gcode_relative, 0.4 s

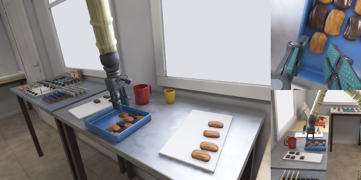R 677 -106 69, 10 1 -100, -100 0 -10, 39. Base. Camera 193 -710 391, 67 68 -32, 68 -73 -12

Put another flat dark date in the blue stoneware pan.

G91 G1 X9.9 Y71.0 Z9.5 A0.3 B1.4 C-3.9 S49.4
